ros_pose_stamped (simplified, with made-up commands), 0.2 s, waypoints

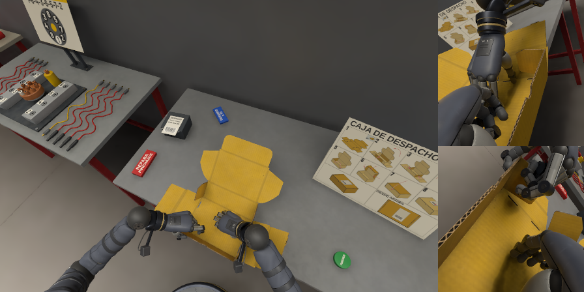R 477 6 816, 18 1 -98, 1 100 1, 84, tips 13 -3 124, 20 96 125, 4 96 125, -13 98 122, -28 96 107. L 390 115 853, -2 -29 -96, -59 77 -22, 26, tips 17 -19 107, 16 -75 107, 6 -43 74, -10 -40 66, -21 -39 60. Base. Camera 315 -111 1702, 46 31 -83, 45 -89 -8
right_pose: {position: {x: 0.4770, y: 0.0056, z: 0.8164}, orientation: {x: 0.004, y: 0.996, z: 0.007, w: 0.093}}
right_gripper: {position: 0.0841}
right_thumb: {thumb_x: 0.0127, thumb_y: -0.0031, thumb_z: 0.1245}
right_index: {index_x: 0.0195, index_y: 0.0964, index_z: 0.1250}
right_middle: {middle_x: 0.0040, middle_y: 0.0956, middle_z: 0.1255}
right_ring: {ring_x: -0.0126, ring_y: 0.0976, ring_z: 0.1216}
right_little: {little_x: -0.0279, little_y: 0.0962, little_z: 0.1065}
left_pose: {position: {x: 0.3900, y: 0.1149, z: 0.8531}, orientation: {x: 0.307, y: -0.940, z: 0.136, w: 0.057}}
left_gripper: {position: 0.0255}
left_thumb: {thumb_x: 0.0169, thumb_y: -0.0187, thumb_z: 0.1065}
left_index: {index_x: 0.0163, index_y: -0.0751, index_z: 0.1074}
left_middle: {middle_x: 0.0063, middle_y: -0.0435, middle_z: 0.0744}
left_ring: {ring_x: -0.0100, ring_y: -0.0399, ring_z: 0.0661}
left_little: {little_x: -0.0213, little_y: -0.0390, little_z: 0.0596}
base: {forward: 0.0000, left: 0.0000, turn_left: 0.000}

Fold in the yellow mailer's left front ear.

right_pose: {position: {x: 0.4774, y: 0.0034, z: 0.8036}, orientation: {x: 0.003, y: 0.996, z: 0.001, w: 0.087}}
right_gripper: {position: 0.0813}
right_thumb: {thumb_x: 0.0147, thumb_y: -0.0010, thumb_z: 0.1253}
right_index: {index_x: 0.0212, index_y: 0.0948, index_z: 0.1255}
right_middle: {middle_x: 0.0040, middle_y: 0.0959, middle_z: 0.1255}
right_ring: {ring_x: -0.0126, ring_y: 0.0974, ring_z: 0.1216}
right_little: {little_x: -0.0282, little_y: 0.0977, little_z: 0.1057}
left_pose: {position: {x: 0.4077, y: 0.1154, z: 0.8577}, orientation: {x: 0.322, y: -0.937, z: 0.128, w: 0.046}}
left_gripper: {position: 0.0252}
left_thumb: {thumb_x: 0.0160, thumb_y: -0.0190, thumb_z: 0.1066}
left_index: {index_x: 0.0162, index_y: -0.0751, index_z: 0.1073}
left_middle: {middle_x: 0.0063, middle_y: -0.0435, middle_z: 0.0747}
left_ring: {ring_x: -0.0100, ring_y: -0.0400, ring_z: 0.0660}
left_little: {little_x: -0.0207, little_y: -0.0388, little_z: 0.0592}
